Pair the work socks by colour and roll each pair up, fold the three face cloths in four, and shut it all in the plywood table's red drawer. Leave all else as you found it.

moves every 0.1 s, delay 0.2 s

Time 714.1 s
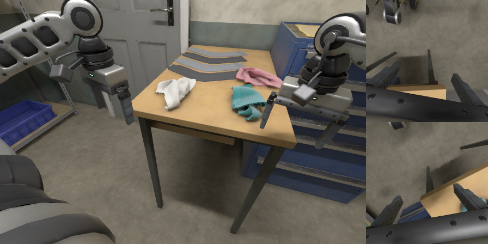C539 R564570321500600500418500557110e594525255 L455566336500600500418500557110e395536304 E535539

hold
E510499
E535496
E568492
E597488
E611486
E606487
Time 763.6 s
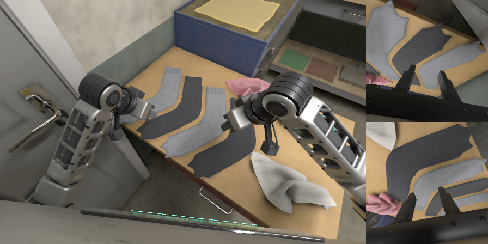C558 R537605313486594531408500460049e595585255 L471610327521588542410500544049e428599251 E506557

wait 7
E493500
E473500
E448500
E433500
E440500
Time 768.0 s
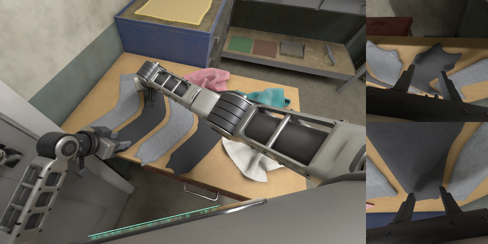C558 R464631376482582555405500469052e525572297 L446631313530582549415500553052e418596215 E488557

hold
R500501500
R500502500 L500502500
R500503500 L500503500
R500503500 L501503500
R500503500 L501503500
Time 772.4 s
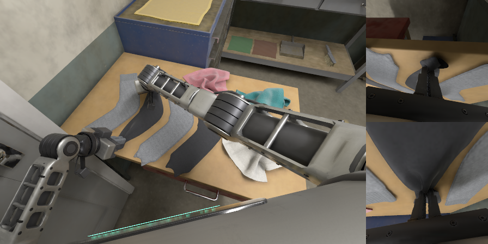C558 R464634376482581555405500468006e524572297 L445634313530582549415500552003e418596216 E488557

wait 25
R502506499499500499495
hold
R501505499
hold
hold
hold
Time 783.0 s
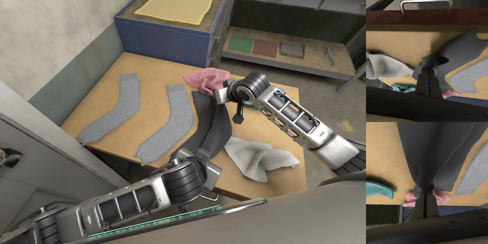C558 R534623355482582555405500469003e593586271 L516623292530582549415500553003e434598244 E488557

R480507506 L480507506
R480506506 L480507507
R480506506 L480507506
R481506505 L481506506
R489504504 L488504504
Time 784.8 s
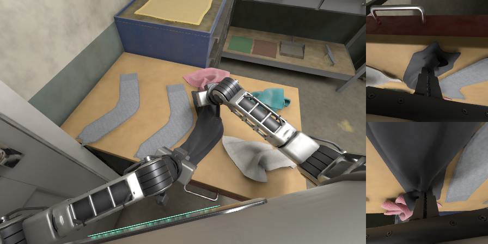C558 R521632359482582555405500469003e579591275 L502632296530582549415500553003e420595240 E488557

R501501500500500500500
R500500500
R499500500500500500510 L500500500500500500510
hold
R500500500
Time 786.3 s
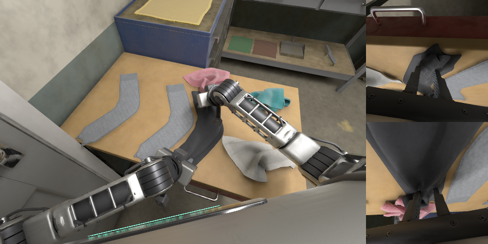C558 R521632358481582555405499468040e580591275 L503632296530582549415500553040e420595240 E488557

hold
R500500500500500500505 L500500500500500500505
hold
hold
hold
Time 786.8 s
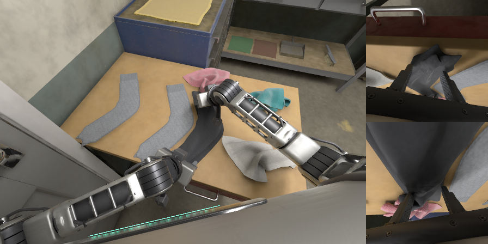C558 R521632358481582555405499468060e580591275 L503632296530582549415500553060e420595240 E488557

R502490497 L499489499
R503479493 L499478498
R503474490499501499500 L499474498e500497509
R504474489 L497475499
R512474486e518492497 L484478503
R521475481 L470481507
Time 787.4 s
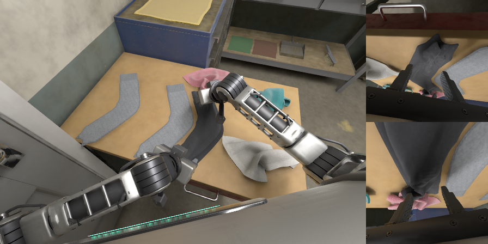C558 R522624355482582554405500469060e582590275 L502624295530582549415500553060e420595242 E488557

R525476479 L463483509
R525476478 L462483510
R525476478 L463483510
R524477480 L466484509
R515486488 L478490505
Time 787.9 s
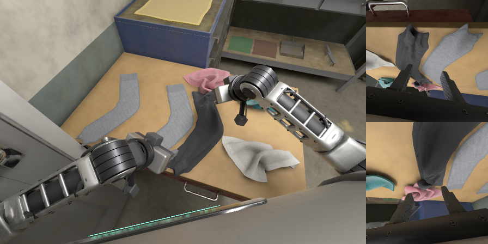C558 R534610344482582554405500469060e595585270 L485613299530582549415500553060e408588242 E488557

R497502502 L500500500500500500500
hold
hold
hold
hold
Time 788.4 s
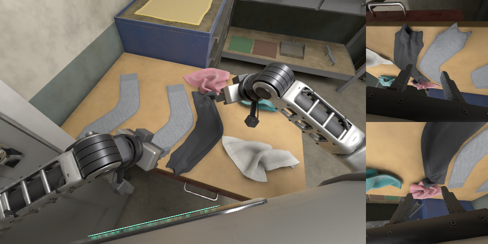C558 R537607342482582554405500469060e600582268 L482611299532582548416502553060e403585241 E488557

L499500501
Le503503497
Le505506494
L500501500e506507493
Le504504495
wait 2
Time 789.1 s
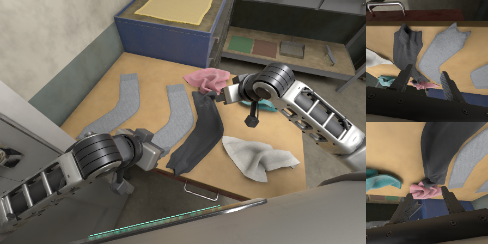C558 R537607342483582554405500469060e600582268 L482611299532582548415501553060e404587239 E488557

hold
hold
Le508507491
Le519516481
Le526520475
Le530519474
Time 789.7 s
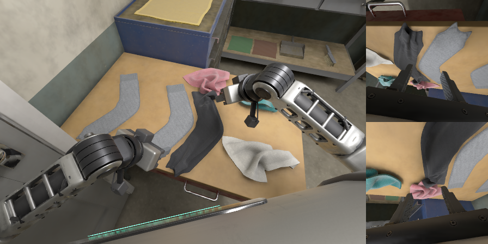C558 R537607342483582554405500469060e600582267 L482611299532582548415502553060e406589237 E488557

Le533517474
Le535515475
Le537513476
Le540510477
Le537507481
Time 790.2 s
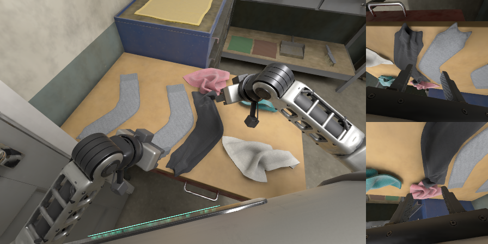C558 R537607342482582554405500469060e600582267 L482611299532582548416502553060e422598224 E488557

hold
hold
hold
hold
L493501508499493500505
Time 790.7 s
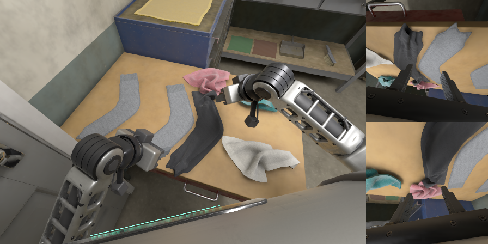C558 R537607342482582554405500469060e600582267 L482611299532582548415501553060e436601217 E488557

L486502517497486500509
L484502520496483500500
L484502520496483500504
L484502519497483500500e517501513
L484502519497483501505e515500514
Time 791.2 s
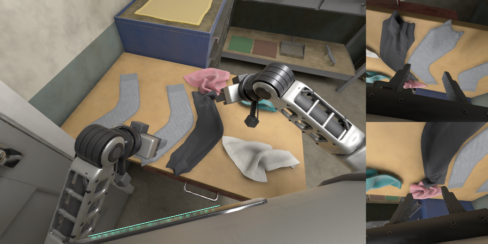C558 R537607342483582554405500469060e600582267 L477612306522584549407503536073e439602220 E488557

L484502519496483501500e507499519
L484502519496483500504e504498521
L484502519497483500500e502498521
L484501519497484501504e503497520
L484501519497484501500
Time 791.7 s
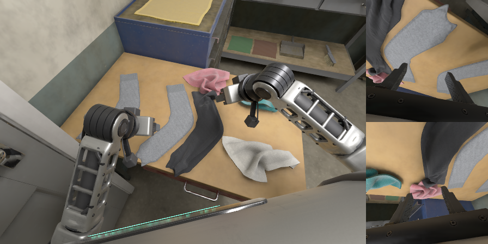C558 R537607342483582554405500469060e600582267 L468613316506588548400505504082e445602229 E488557

L484502518497483500504
L484502518497483500500
L484502518496484500505e502494523
L485502518496484500500e500493524
L484502518497483501504
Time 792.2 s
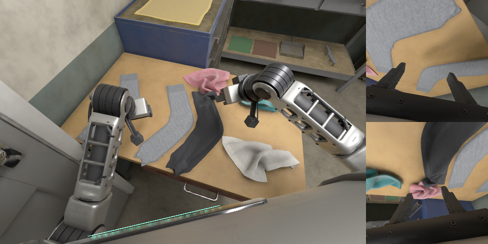C558 R537607342483582554405500469060e600582267 L459615326491590542404503473095e449600240 E488557

L484501518497483501500
L485501517497484500500
L486504515497484499500
L488507512498484498504
L489507511499485498500
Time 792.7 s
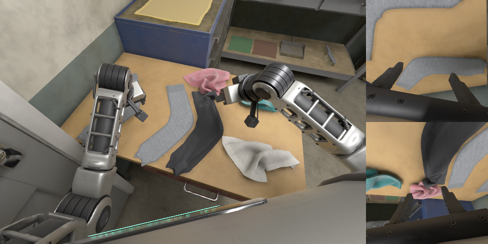C558 R537607342483582554405500469060e600582267 L451616335480593531417500445099e451595253 E488557

L489507511499485498500
L489507511499485498500
L490508511498485498503
L490507511498485498500
L489507511499485498500
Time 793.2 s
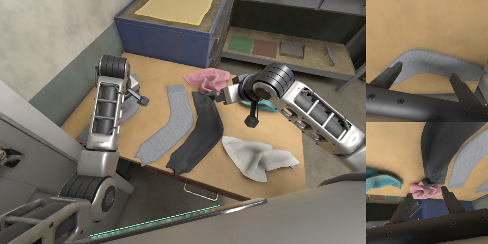C558 R537607342483582554405500469060e600582267 L444620341476595522436501423106e453591260 E488557

L489507510499485498500
L489507511499485498504
L489507511499485498500
L490508510499486498500
L493511507499491498500
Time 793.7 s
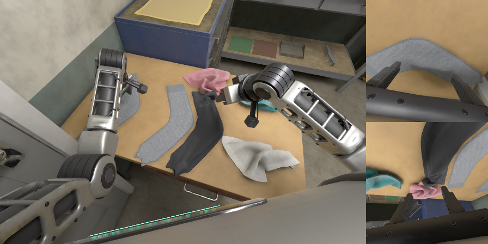C558 R537607342483582554405500469060e600582267 L438624347475596511461501408110e453584269 E488557

L496515503
L497517501
L497516500
L498510500
hold
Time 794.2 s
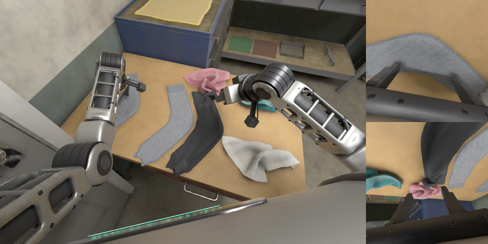C558 R537607342483582554405500469060e600582267 L435631350476597507471500404110e451581274 E488557

hold
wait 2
L501501500
hold
L500502500
hold
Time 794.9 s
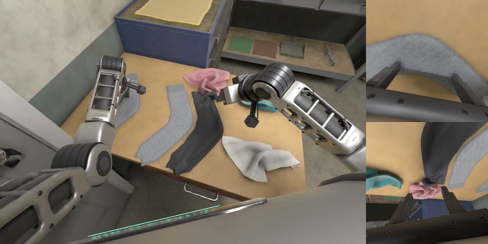C558 R537607342483582554405500469060e600582267 L435633350476597508471500404110e451581273 E488557

L500502500
L504502499
L511501497
L516500495
L518501494
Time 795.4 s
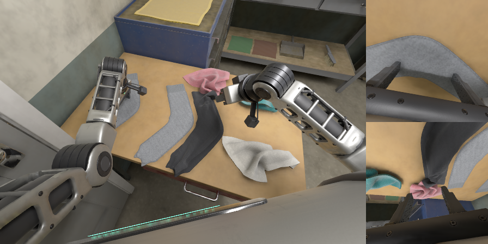C558 R537607342483582554405500469060e600582267 L436634349476597508471500404110e451581273 E488557

L518502494
L518501495
L517501495
L517501495
L518501494
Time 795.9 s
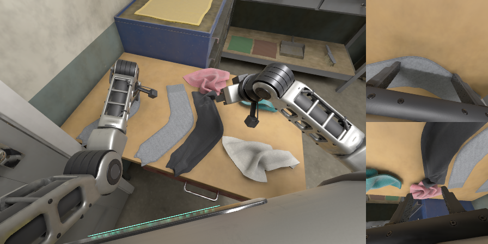C558 R537607342483582554405500469060e600582267 L446634347476597508471500404110e456583271 E488557

L518502494
L518502495
L517501495
L518501494
L518501495
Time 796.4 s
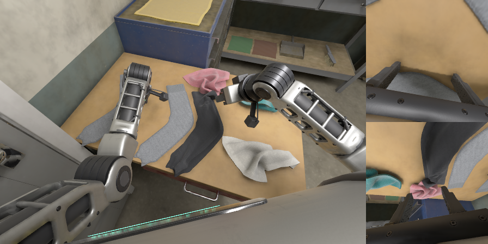C558 R537607342483582554405500469060e600582267 L456635344475597508471500404110e462584268 E488557

L513500496
L506500498
hold
hold
L488493504e486501505
